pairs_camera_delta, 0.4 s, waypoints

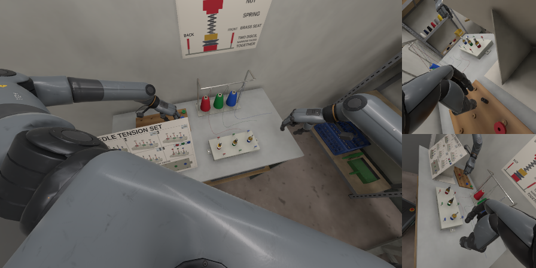R 391 -19 597, 0 48 88, -86 -45 24, 21, tips 17 20 123, 26 72 125, 6 44 75, -13 40 67. L -166 -75 762, 0 45 89, -100 -1 1, 20, tips 16 -28 124, 25 -65 124, 6 -65 124, -13 -40 66. Base. Head 22 62. Camera 741, 0 -47 -88

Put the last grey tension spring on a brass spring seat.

R: position x=+1 y=+0 z=+0 grip=-1 thumb thumb_x=+0 thumb_y=+0 thumb_z=+0 index index_x=+0 index_y=+0 index_z=+0 middle middle_x=+0 middle_y=+0 middle_z=+0 ring ring_x=+0 ring_y=+0 ring_z=+0 | L: position x=-3 y=+37 z=+47 rotation rx=-0.7 ry=-0.1 rz=-0.1 grip=+1 thumb thumb_x=+0 thumb_y=+0 thumb_z=+0 index index_x=+0 index_y=+0 index_z=+0 middle middle_x=+0 middle_y=+0 middle_z=+0 ring ring_x=+0 ring_y=+0 ring_z=+0 | base forward=+0 left=+0 turn_left=+0.0
